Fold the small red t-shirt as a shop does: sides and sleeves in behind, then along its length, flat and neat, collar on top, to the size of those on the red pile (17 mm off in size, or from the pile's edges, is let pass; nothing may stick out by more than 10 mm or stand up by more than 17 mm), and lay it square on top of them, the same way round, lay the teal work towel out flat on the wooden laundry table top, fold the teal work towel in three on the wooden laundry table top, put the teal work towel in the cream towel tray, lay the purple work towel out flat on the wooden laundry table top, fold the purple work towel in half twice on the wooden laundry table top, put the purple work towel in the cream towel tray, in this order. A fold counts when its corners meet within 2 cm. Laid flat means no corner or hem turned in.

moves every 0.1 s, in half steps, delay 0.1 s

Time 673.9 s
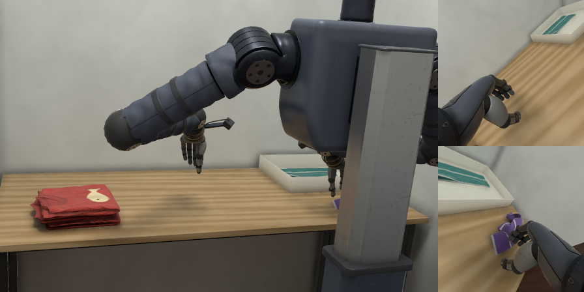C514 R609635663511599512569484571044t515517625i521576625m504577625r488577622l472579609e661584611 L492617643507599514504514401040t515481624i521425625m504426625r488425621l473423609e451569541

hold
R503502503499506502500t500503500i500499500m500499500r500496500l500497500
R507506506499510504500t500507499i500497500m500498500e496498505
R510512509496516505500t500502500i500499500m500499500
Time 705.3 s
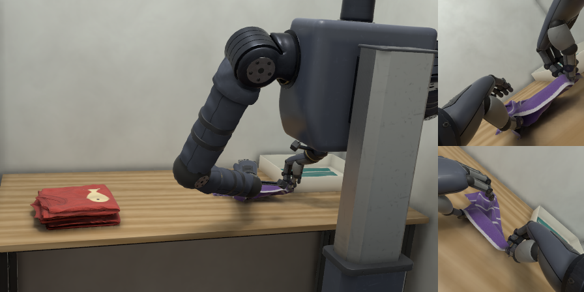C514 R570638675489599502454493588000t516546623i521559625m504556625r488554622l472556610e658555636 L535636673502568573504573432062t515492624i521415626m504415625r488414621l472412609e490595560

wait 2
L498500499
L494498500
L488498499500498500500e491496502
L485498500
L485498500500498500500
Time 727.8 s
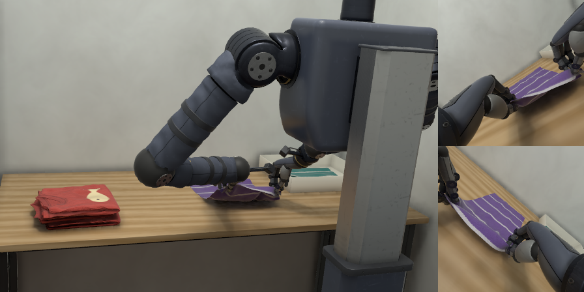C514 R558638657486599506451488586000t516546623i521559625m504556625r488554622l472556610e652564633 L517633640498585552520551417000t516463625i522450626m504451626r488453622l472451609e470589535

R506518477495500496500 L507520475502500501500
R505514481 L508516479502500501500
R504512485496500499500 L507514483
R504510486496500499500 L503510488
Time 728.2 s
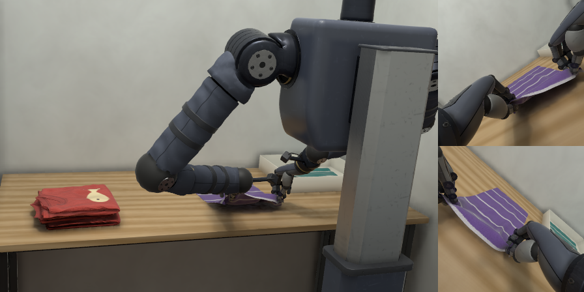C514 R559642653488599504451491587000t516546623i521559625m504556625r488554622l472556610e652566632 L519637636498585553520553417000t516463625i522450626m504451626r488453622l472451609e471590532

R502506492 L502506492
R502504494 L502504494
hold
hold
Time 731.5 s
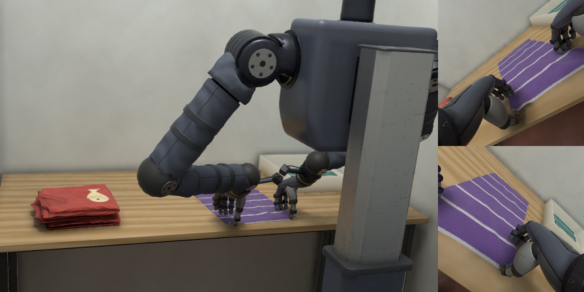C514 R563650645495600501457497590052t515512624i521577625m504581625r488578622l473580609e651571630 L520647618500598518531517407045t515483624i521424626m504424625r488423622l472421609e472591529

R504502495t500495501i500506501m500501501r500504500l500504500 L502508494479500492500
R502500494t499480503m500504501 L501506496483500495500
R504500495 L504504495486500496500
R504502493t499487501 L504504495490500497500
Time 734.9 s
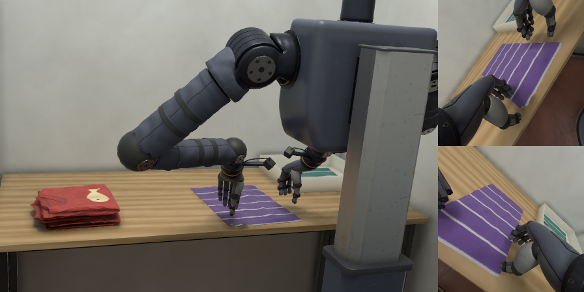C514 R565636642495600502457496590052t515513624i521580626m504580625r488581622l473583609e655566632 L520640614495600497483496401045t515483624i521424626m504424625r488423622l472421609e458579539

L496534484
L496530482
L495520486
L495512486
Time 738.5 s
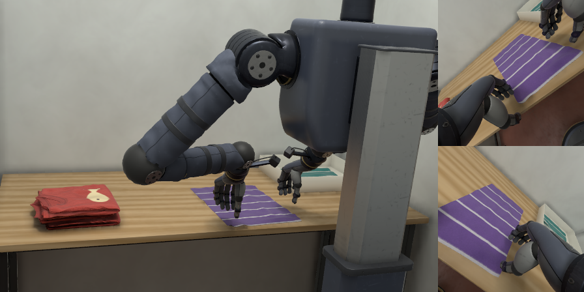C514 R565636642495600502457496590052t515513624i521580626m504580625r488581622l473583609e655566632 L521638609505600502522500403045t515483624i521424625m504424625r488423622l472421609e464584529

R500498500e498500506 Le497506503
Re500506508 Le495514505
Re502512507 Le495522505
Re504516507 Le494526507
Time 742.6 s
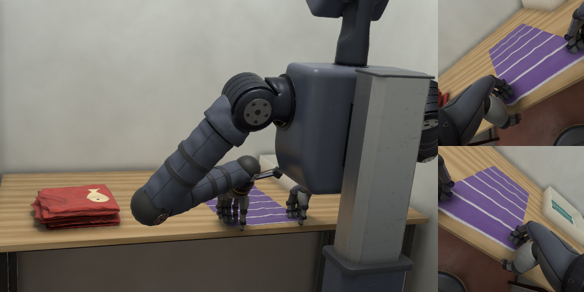C514 R571650631495600495466503594043t515518624i521576626m504576625r488577622l472579609e659587631 L524650613508600499533497406044t515483624i521424625m504424625r488423622l472421609e468611536

hold
R502504494501502502500 L501504498504500501500m500499501
R503504488505502504500m501501501 L501506496508502502500
R506506485510504503500 L502506494510502503500
R505508483512504503500 L502508492511504505500m500498501
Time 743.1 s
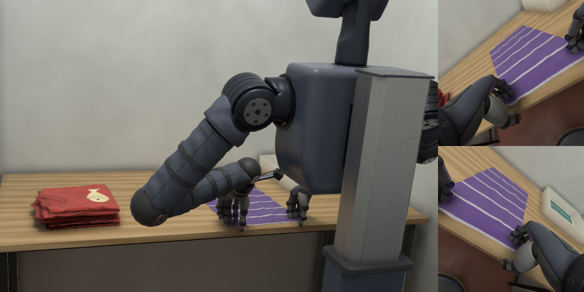C514 R571650630494600497467501594044t515518624i521576626m504576625r488577622l472579609e659588631 L524650613507600502533500405044t515483624i521424625m504425625r488423622l472421609e468611535

R505510483517504507500m500500501 L500510492517504507500
R504512485523502508500 L500510492523502508500
R504512486525502509500m499499501 L502512492525502507500
R505512491525502507500 L502512494525502507500e500498471
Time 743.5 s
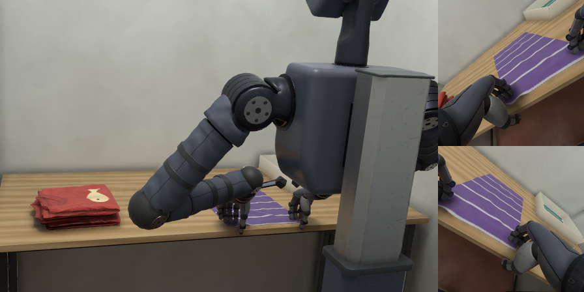C514 R571651627488598513470484594045t515517624i521576626m505579626r488577622l472579609e659594626 L525651612501598518530517406045t515483624i521424625m504423625r488423622l472421609e468611528

R503512497521500506500m499497500 L499512496521500506500e502498478
R501510498517500507500m500496500 L501510498517500505500m500500501e505500483
R501508498509500505500 L501508498509500505500
Rm500496499
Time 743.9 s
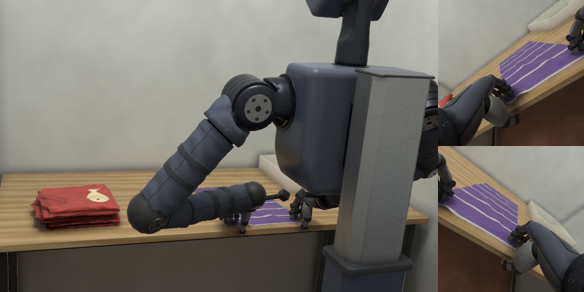C514 R571652627483594528471468590045t515517624i521576626m504578626r488577622l472579609e659597623 L525652612497595533528532410045t515483624i521424625m504423625r488423622l472421609e468611524

L499504502500500500500
hold
Rt500503500i500496500m500497500r500496500l500497500 Lt500497500i500502500m500504500r500504500l500503500
R502504499502500501500t500511500i500488500m500499500r500488500l500489500 L501506498502500501500t500488500i500511500m500512500r500512500l500511500
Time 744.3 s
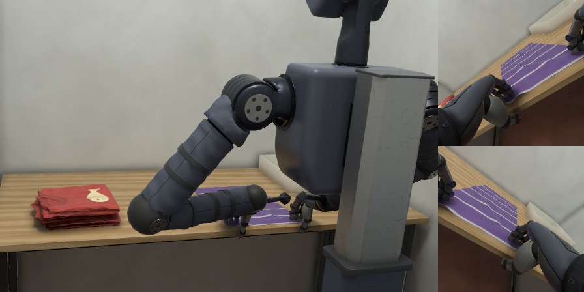C514 R571652627483594529471467590043t515518624i521576626m504577625r488576622l472578609e659598623 L525652612497594534528533410044t515483624i521424625m504424626r488424622l472421609e468611524

R503504497508500502500t500511500i500488500r500488500l500488500 L501506498508500502500m500513500r500512500l500511500
R504506495510500503500t500510500i500494500r500494500l500490500e495506496 L502506492510500503500t500490500i500511500m500500499r500505500l500510500
R505506491512500503500t500500499i500496499m500498500r500498500l500498500 L501508490510500503500t501495499i500499500m500504498r500502500l500503500
R504506493512500503500t500505498i500493498m500496499r500498500l500499500 L500508492512500503500t501492498i500501499m500506498r500503500l500503500
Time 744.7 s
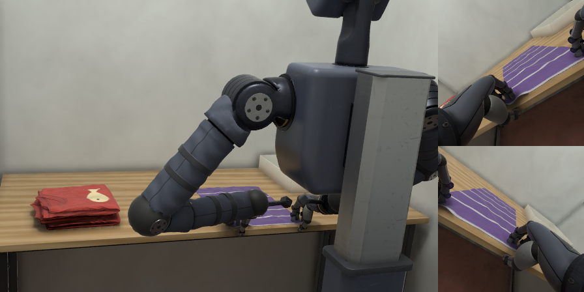C514 R572652626481592535472461588030t515527625i521569626m504576625r488566622l472566609e658598623 L525652611495592540527539412028t515474625i521435625m504428626r488434622l472433609e469611522

R502506492514500504500t500505498i500492498m500496499 L502506492514500504500
R503504488517500505500t501506499m500497500 L503506490517500505500i500502500
R504504486519500505500t501503500 L503506488519500505500
R505506491521500508500t500502500 L503506488521500506500
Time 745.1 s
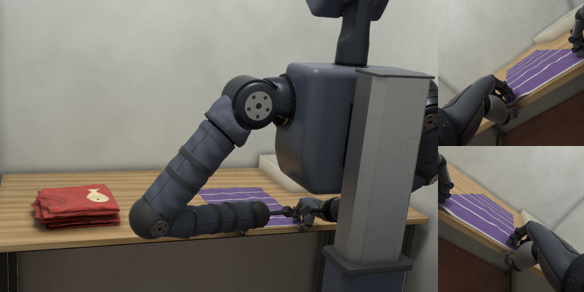C514 R572653624478586545473450582020t515532623i521563625m504572625r488564622l472566609e658601620 L525653609492586550526550418021t516469623i521435624m504432625r488437622l472435609e470611518

R505506491521500508500t500503500i500496500m500498500r500499500l500499500 L503504490521498508500t500497500i500501500m500503500r500501500l500501500
R502504492517500505500t499498502i500500501m500495500e489512493 L502502492515498506500t500497500i500502500r500502500
R501502496510500503500 L503502497510500503500t499503502i500500501m500501501r500499500l500499500
Ri500501500m500495500 Lt500501500i500500501r500501500l500501500
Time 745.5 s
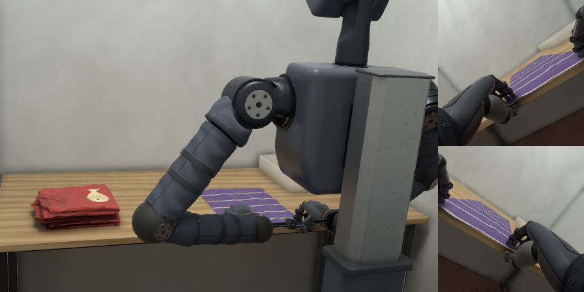C514 R573653623474579556476438575018t515533624i521563626m504568625r488563622l472565609e656605617 L526653608488579561524562425015t516466623i521436625m504435625r488438622l472436609e472612515

Rm500495500 Lt500494498i500504499m500502499r500502500l500502500
Ri500499500 Lt500499500i500501500m500501500r500502500
Ri500499500 Lt500495499i500504499m500502499r500502500l501502500
Rm500497500 Lt501491497i500506498m500503499
Lt501488496i500508498m500504499r500502500
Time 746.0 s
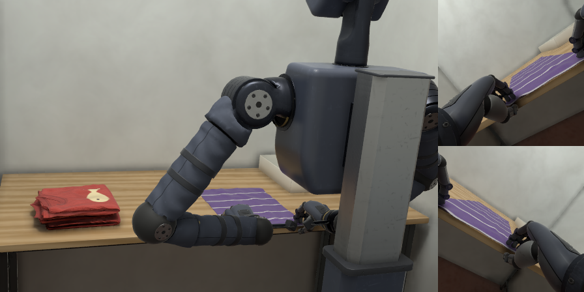C514 R573653623474578557476438574018t515531625i521563626m504565626r488563622l472565609e656605617 L526653608488578562523563426012t516464623i521438625m504436625r488440622l472438609e472612515

Rm500497499 Lt499508502i500499501m500502501r500497499l500496500
Rm500497499 Lt499511503i500497501r500496499l500496500
Rm500496499 Lt499512503i500496501
R500502500 Lt500504501r500499500
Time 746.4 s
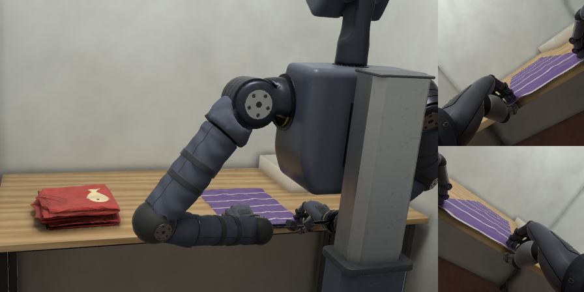C514 R573653623474578557476438574018t515531625i521563625m504564626r488563622l472565609e656605617 L526653608488578562523563426016t515469624i521438625m504437625r488437621l473435609e472612515

Lt500499500i500499500
Rt500502500i500499500m501496499r500499500l500499500 Lt500497500i500501500m501502500l500501500
R501504498508500502500t500506500i500495500m500498499r500494500l500494500 L499504498506500502500t500493500i500506500m500506500r500504500l500506500
R502504494517500505500t500506500i500495500e505520472 L500506494517500505500
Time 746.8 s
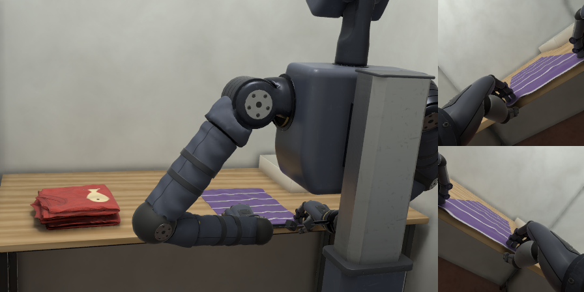C514 R573653623474576559476436573015t515533625i521561626m504563626r488561622l472563609e656605617 L526653608487576563523564427015t515468625i521438626m504438626r488438621l473436610e473612514

R503506490525500509500t500506500i500494500r500494500l500494500e509528459 L502508492525500509500t500494500i500506500m500501500r500504500l500506500
R505506489528500510500t500506499i500492499r500494500l501494500e506530456 L503508490528500510500t500494500i500507500m500500499r500504500l500506500
R503502490525500509500t500506500i500497499r500494499l501494500e504524464 L505504491523500506500t500494500i500508499r500504500l500506500
R500500494514500504500t500505500r500493499l500494500e505514474 L504500495514500504500t500497499i499506498m500503499r500507500
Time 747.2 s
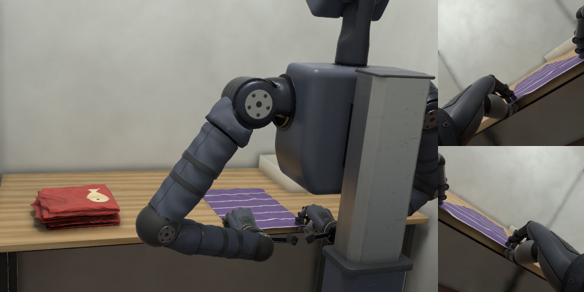C514 R573653622470564571480423561006t515539624i522559627m504562625r488556623l472556610e657610611 L526653607483564575519577439007t515462625i522440627m504439626r488442621l472444610e474613514

R501498498t500505500r500493499l500494500 L501498498t501492497i499509497m500507499r500508500l500504500
R500494500498500499500t500505499e511502489 L500496500498500499500
Rt500503499i500499499r500501499l500501500e511502489 L500496500
R500496500t501506498i499496499m500498500r500503499l500506500 L500496500
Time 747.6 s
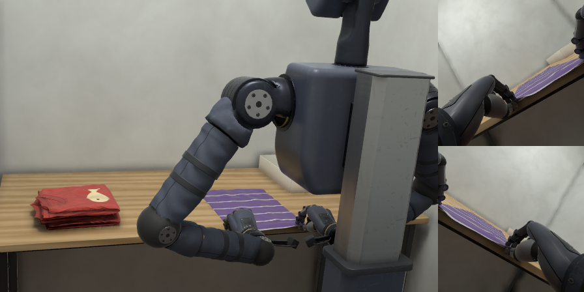C514 R573652621470562572481422559001t515544625i521558625m504562625r487550622l472550610e659612606 L526652606483562577519579441000t515459624i521446626m504444625r488450622l472448610e475614514

Rt501506497i499495498
Rt501507497i499494499 Lt500493498i500506498
Rt501508496i500494498m500498499 Lt501492497
Rt501510496i500494498r501499500 Lt500494498i500505498
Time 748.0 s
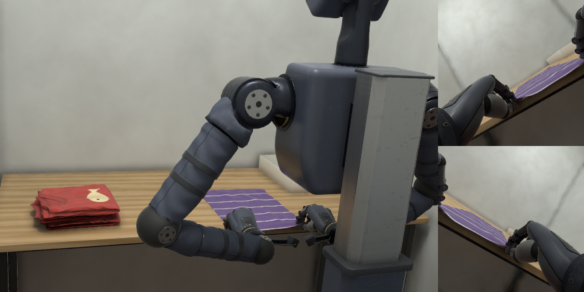C514 R573651622470562572481422559000t514545624i521557625m504560625r487553621l472556610e659611606 L526652607483562577519579441000t515459624i521446626m504444625r488451621l472449610e475614514

Rt502510496i500493498
Rt502511496 Lt500493498i499505498
Lt500492498i499506498
Lt500494498i499505498
Ri499492497 Lt500493498
Lt501492497i499507498m500503499l500501500
R500498500 L499498502t501491497
R499494502498500499500 L499494502498500499500t501490496i500508497
R499488504 L499488504t501488496i500508497m501504499r500501500
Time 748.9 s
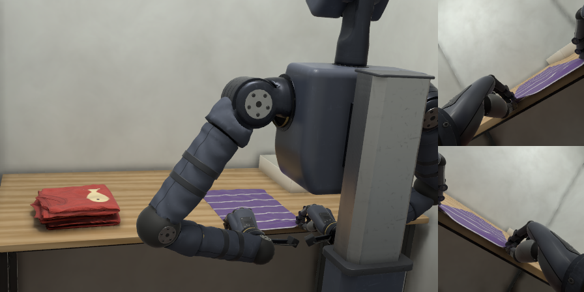C514 R573651622470562572481422559000t515546623i521557626m504560625r488553621l472556610e660611606 L526651607483562577519578441000t515458624i521447626m504444625r488451621l472449610e475614514

R498484506496500499500 L498484506496500499500m501504498
R497480510494500498500 L495480509496500499500
R495476511494500498500 L495476511494500498500
R493472517492500498500 L496472515491500495500t501488495i499509497
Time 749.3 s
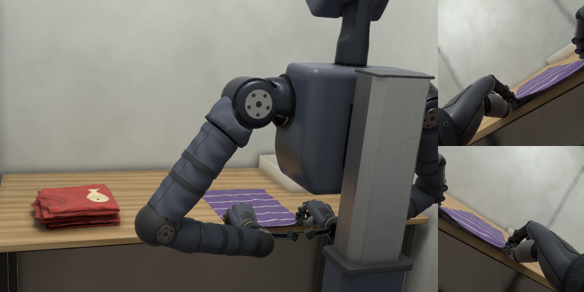C514 R573647623470565570480424562000t515546623i521557626m504560625r488552621l472556610e661609608 L525648608484564575519577439000t516458624i522446626m504444625r488452621l472450610e473613514

R494470523488500497500 L494470523489500495500e486494515
R492468529486500496500 L490466530486500496500
R489466534485500494500 L489464534485500496500
R488462536485500494500e502474532 L488464536485500496500
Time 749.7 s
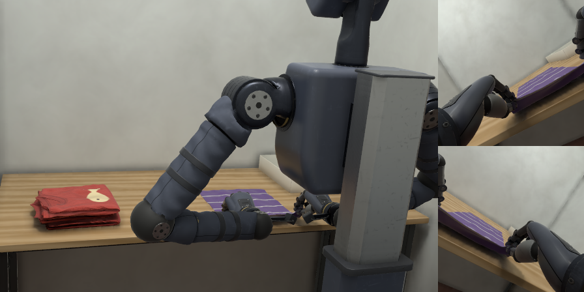C514 R571641628472571564478430568000t515546623i521557626m504560625r488552621l472556610e663605612 L524641613486571569522570432000t515458624i522447626m504445625r488452621l472450610e470611517

R488462536485500496500 L488462536485500496500
R488462536485500496500 L488460536485500494500
R488462536485500496500 L491460535485500494500
R489460534485500496500 L491462535485500496500
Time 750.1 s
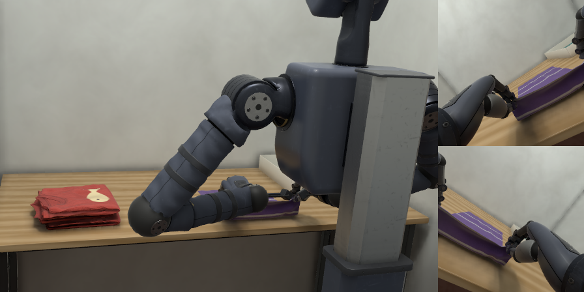C514 R569633636475579555476439576000t515547623i521557626m504560625r488552621l472556610e663600618 L521633621489579560524561424000t515458624i522447626m504445625r488452621l472450610e469611524

R489462534485500494500 L488462536485500496500
R490462537485500494500e491470533 L488462536485500496500e490494553
R488464538483500495500 L488462536483500495500
R488464538483500495500 L488464538483500493500
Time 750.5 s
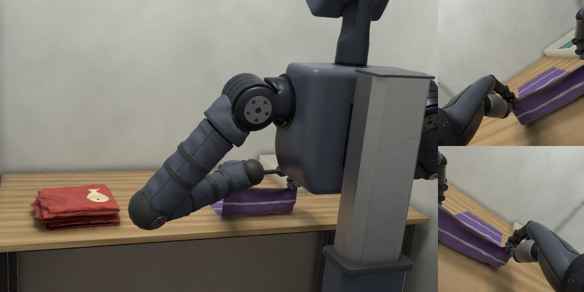C514 R566625643478586546474450582000t515547623i521557626m504560625r488552621l472556610e661594625 L519625628491586550526550418000t515458624i522447626m504445625r488452621l472450610e467610535

R488464538483500493500 L488464538483500493500
R488460538483500493500 L488462538483500495500
R487460540483500495500 L487460540483500495500
R487464540483500495500e485464531 L487464540481500495500
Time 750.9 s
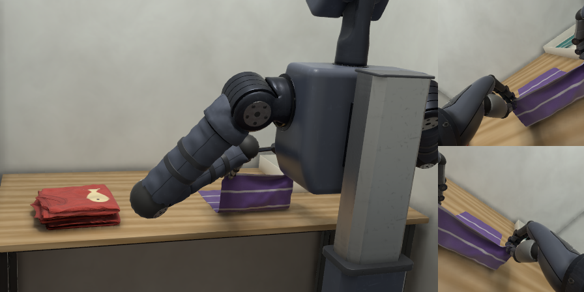C514 R564618651482592534472462588000t515547623i521557626m504560625r488552621l472556610e658588631 L517618636495592538528538412000t515458624i522447626m504445625r488452621l472450610e467608548

R487470542481500493500 L487470542481500493500
R486478544481500493500 L486478544481500493500e499478558
R484490543481500495500 L486488544483500495500t501488496
R484500545483500495500 L485498548483500495500
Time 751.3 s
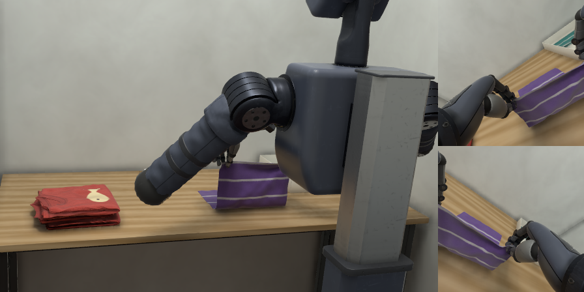C514 R561612660487597521470476593000t515547623i521557626m504560625r488552621l472556610e654582636 L514612645500597525529524407000t515457624i522447626m504445625r488452621l472450610e467604561

R484506550483500495500 L484508550481500493500
R484510552481500495500 L483512549481500493500
R483514549481500495500 L483514547483500495500
R486518546485500494500 L486518546485500496500
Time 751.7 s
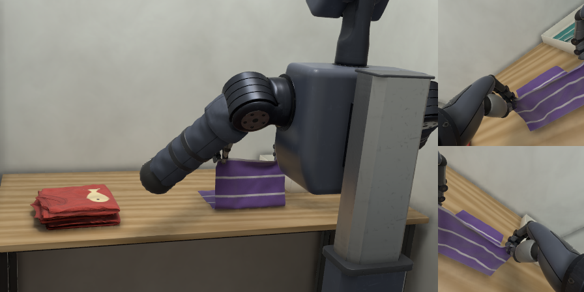C514 R558614669490599508470489595000t515547623i521557626m504560625r488552621l472556610e651580638 L511614654504599513530511405000t515457624i522446626m504445625r488452621l472450610e469602568

R487522542487500494500 L486522544485500494500
R487526540486500496500e475492510 L487528540485500494500
R488532538485500496500 L485532539486500496500
R488536538485500496500 L488534538486500496500
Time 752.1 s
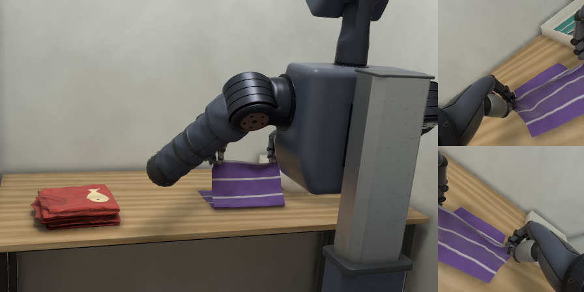C514 R555618678494600496470502595000t514547623i521557626m504560625r488552621l472556610e645579641 L508619663508600500530498405000t515457624i522446626m504445625r488452621l472450610e472600575

R488536536486500496500 L488536536486500496500
R489536534488500497500 L491536535486500496500
R489536532489500495500 L489536532488500497500
R492532529489500495500 L490532528490500497500
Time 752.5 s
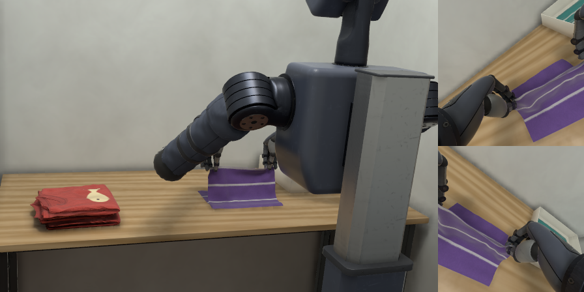C514 R552626685497599485470513594000t514547623i521557626m504560625r488552621l472556610e638579642 L506626670511599489529487405000t515457624i522446626m504445625r488452621l472450610e476598581

R491528525490500497500 L491528526492498498500
R492526521494500498500 L492524521492498498500
R496524515494500498500 L495522517495500496500
R497518512494500498500 L496518514496500499500
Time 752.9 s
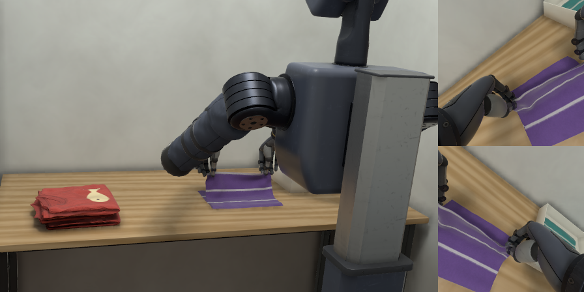C514 R550633691500598478470521593000t514547623i521557626m504560625r488552621l472556610e631580642 L504633676513598482530479407000t515457624i522446626m504445625r488452621l472450610e480596586

R497514510 L497514510496500499500
R498508508498500499500 L498508506
R499506504 L497504503
hold
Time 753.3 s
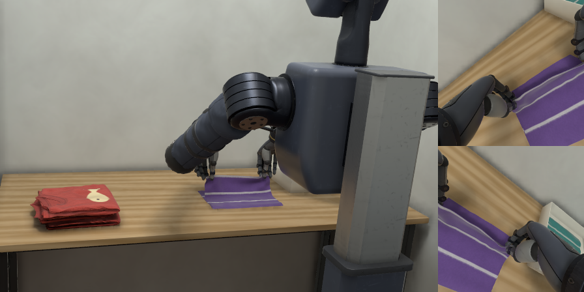C514 R550636693501597474470525592000t514547623i521557626m504560625r488552621l472556610e627580642 L503636678514597479529476407000t515457624i522446626m504445625r488452621l472450610e482595588

L500500500
hold
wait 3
R499502502 L499502502498500499500
R499506504498500499500 L499506504
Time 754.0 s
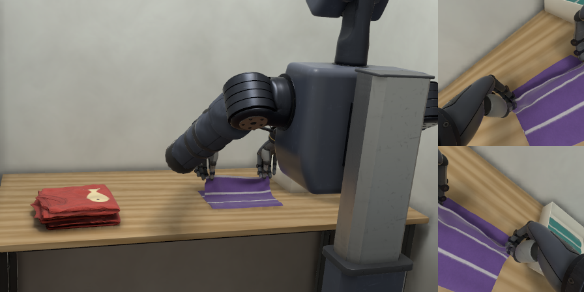C514 R550636693501597475470524592000t514547623i521557626m504560625r488552621l472556610e627580642 L503636678514597479529476407000t515457624i522446626m504445625r488452621l472450610e483595589

R498512508496500499500 L498512508496500499500
R497516512494502498500 L497516512494500498500
R494518513495500496500 L496518514494500498500
R494518513495500496500 L494518515496500499500
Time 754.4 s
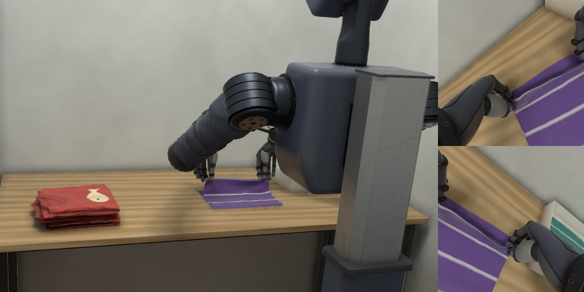C514 R549639695502596471471528592000t514547623i521557626m504560625r488552621l472556610e623581642 L503639680515596476529472408000t515457624i522446626m504445625r488452621l472450610e485593591

R496518514496500499500 L494520513494500498500
R497518512496500499500 L495520511494500498500
R497520512494500498500 L497518512496500499500
R495520511494500498500 L497520512496500499500
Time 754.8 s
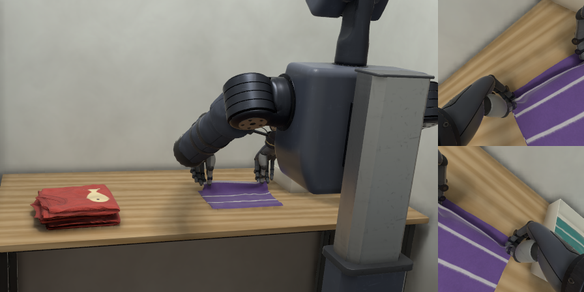C514 R549643697503595468471531590000t514547623i521557626m504560625r488552621l472556610e618581642 L502643683516595472528469409000t515457624i522446626m504445625r488452621l472450610e488591594

R495520511496500499500 L495520511494500498500
R495518509496500499500 L497518510
R498514506 L498514508498500499500
R501510504499500498500 L499510504498500499500
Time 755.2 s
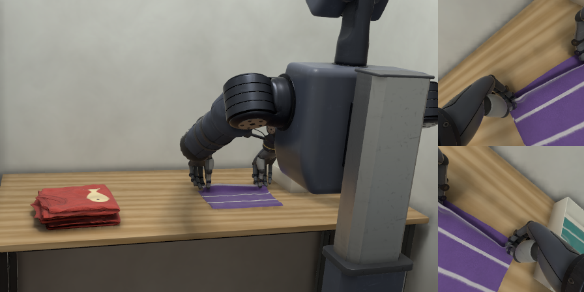C514 R547648700504593464471536589000t514547623i521557626m504560625r488552621l472556610e611580641 L501648685517593469528465411000t515457624i522446626m504445625r488452621l472450610e492588599

hold
hold
hold
R500500500504500501500t502507497i499493497r499501500l500501500 L499500502504500501500t501490496i499508497m500503499r500499500l500499500
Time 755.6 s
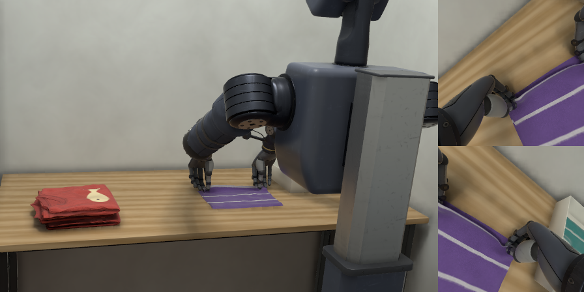C514 R548649700505593464472536589000t514547623i521557626m504560625r488552621l472556610e609580641 L501648686517593468528464411000t515457624i522446626m504445625r488452621l472450610e493588599

R499500502507500504500t501497500i500500499m500503500r499507501l500507500 L497500503508500502500t500500499i499499499m500497500r499491501l498492501
R498498506511500505500t501483502i500509500m500509501r500511500l501510500 L497500503510500503500t500514500i499488499m500488500r500486501l498483501
R498498508514500504500t501476502i500513500m500511501r500515500l500514500 L497498503512500503500t500521501i500482500m500485500r500483500l500481500
R498500506515500504500t500479501i500512500r500510500l500511500 L498498506515500504500t500520501i500484500r501490499l501488499
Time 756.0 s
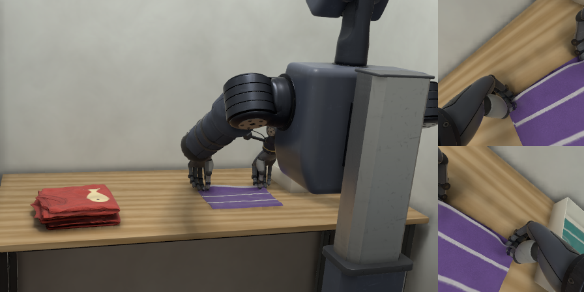C514 R547648701502595470471530591011t515538624i521562625m504566625r488561622l473564610e613581641 L500648687516595473528470409010t515463624i521440625m504437625r487441622l470438611e491590597

R498500506517500507500t500489500r500509500l500508499 L498498508517500507500t500511500i500492500r500490500l501493499
R498500508517500507500m501503500e524504502 L498502508517500507500t500503500i500499499l501496499
R497500510517500505500t500499500 L497502510519500505500r500495500
R497500510517500505500 L498502508519500505500
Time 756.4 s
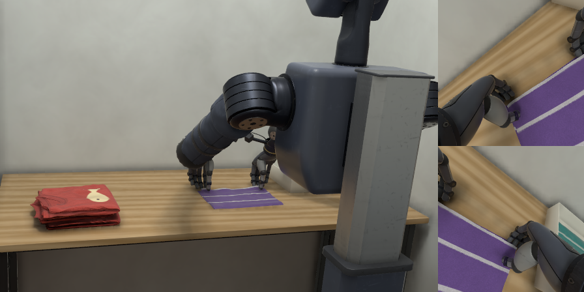C514 R547649703499598482470517594034t515522625i521571625m504571625r488572622l473574609e618583641 L500648689512598486529483406034t515478624i521429625m504429625r487429622l472427609e488594592

R496502507517500507500 L496502507517500505500e484512483
R496502507515500506500m500499500 L498502508515500504500
R498504506513500506500 L498502508514500504500
R498504506512500503500 L498504506512500503500
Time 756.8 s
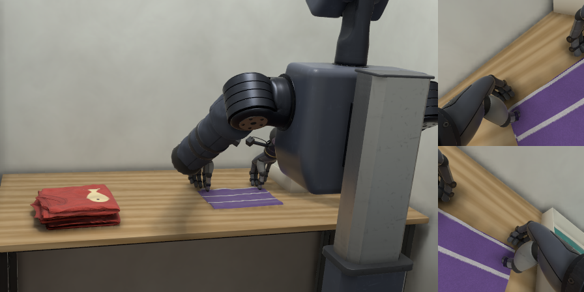C514 R546649705495600492469506595035t515522625i521571625m505572625r488572622l473574609e621585640 L499649691508600497530494405034t515478624i521429625m504429625r488428621l472427609e486596590

R498504506510500503500 L498504506510500503500
R497504503508500502500 L499504504508500502500
R499504502506500502500 L499502502506500502500
L500504500
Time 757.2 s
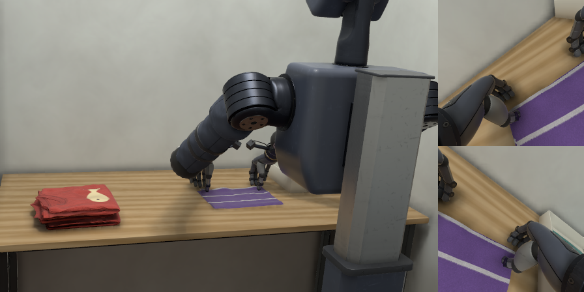C514 R545649707493600500469498595035t515521625i521571625m505571625r488572622l473574609e622586639 L498649692506600505530503405034t515478624i521429625m504429625r488428621l472427609e486598588

hold
R502502501t500501500 L499500502
R502496501 L499496502t500499500
R500488500t500501500 L500486500
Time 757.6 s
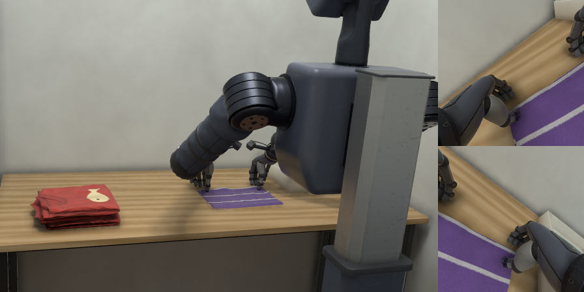C514 R545649707493600501469497595034t515522625i521571625m505571625r488572622l473574609e623586639 L498649692506600505530503405034t515478624i521429625m504429625r488428621l472427609e486598588

R501476498 L501476496
R502464492 L502464492
R506456487 L504456485
R508450477502500501500e533484509 L506450477502500501500
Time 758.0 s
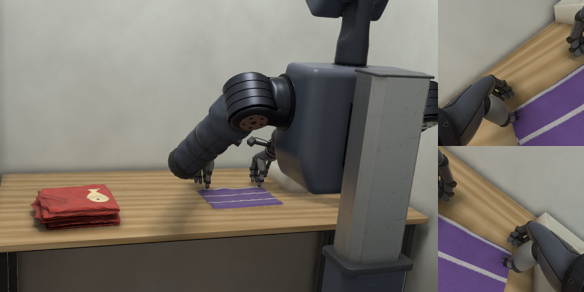C514 R546644706493600501469497595034t515522625i521571625m505571625r488572622l473574609e626584640 L499643691506600506530504405034t515477624i521429625m504429625r488428621l472427609e483598586

R510450472504500501500e537484508 L510452472
R508458471504500501500 L510458472504500501500
R506470477503500503500 L508468477504500501500
R506484487 L504484486
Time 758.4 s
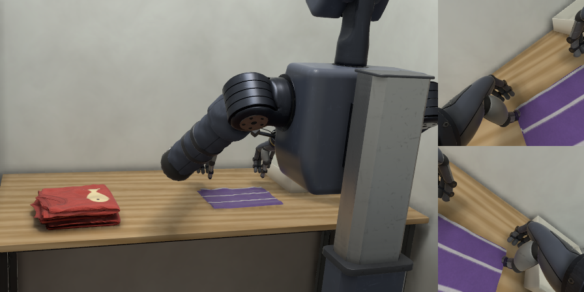C514 R547634700492600504469494595034t515522625i521571625m505571625r488572622l473574609e633582641 L501634686505600508530506405034t515477624i521429625m504429625r488428621l472427609e479599582

hold
R500500500
hold
hold
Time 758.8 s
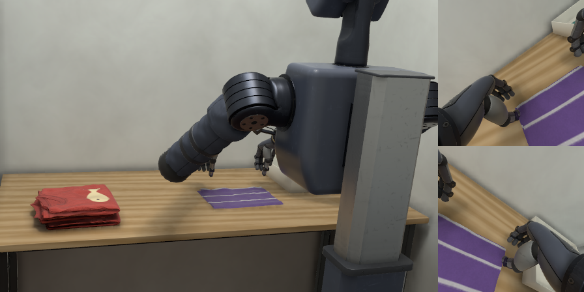C514 R548633699491600504470493595034t515522625i521571625m505571625r488572622l473574609e634582641 L501633685505600508530506405034t515477624i521429625m504429625r488428621l472427609e479599582

hold
hold
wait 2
R499498498501502498500t500492500i500508500m499508500r500508500l500508500 L495498495t500505500i500495500m500495500r500495500l500495500
R497498495501504498500t500483500i500517500m499517500r500515500l500516500 L491496489
